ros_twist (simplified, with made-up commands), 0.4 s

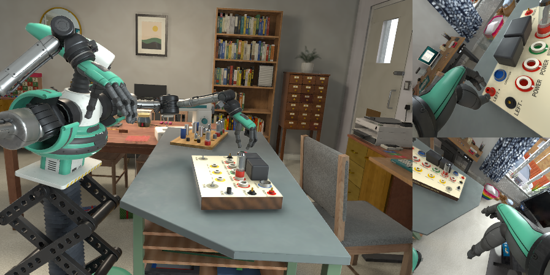R 341 -328 289, 1 0 -100, 100 0 1, 96, tips 15 -12 123, 21 106 124, 4 106 125, -13 107 122, -28 104 102. L 674 208 101, 0 -1 -100, -94 34 0, 18, tips 21 -30 124, 24 -65 126, 5 -62 124, -10 -42 57, -22 -41 51. Base. Camera 684 -1037 433, -13 96 -24, 99 15 5

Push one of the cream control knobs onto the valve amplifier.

right_twist: {linear: {x: 0.000, y: 0.000, z: 0.001}, angular: {x: 0.00, y: 0.00, z: 0.00}}
right_gripper: {position: 0.096}
right_thumb: {thumb_x: 0.000, thumb_y: 0.000, thumb_z: 0.000}
right_index: {index_x: 0.000, index_y: 0.000, index_z: 0.000}
right_middle: {middle_x: 0.000, middle_y: 0.000, middle_z: 0.000}
right_ring: {ring_x: 0.000, ring_y: 0.000, ring_z: 0.000}
right_little: {little_x: 0.000, little_y: 0.000, little_z: 0.000}
left_twist: {linear: {x: -0.108, y: 0.154, z: 0.054}, angular: {x: -0.01, y: 0.00, z: -0.11}}
left_gripper: {position: 0.037}
left_thumb: {thumb_x: -0.006, thumb_y: 0.021, thumb_z: 0.000}
left_index: {index_x: -0.001, index_y: -0.020, index_z: 0.000}
left_middle: {middle_x: 0.002, middle_y: -0.023, middle_z: 0.002}
left_ring: {ring_x: 0.000, ring_y: 0.002, ring_z: 0.013}
left_little: {little_x: 0.001, little_y: 0.002, little_z: 0.012}
cmd_vel: {linear: {x: 0.000, y: 0.000}, angular: {z: 0.000}}
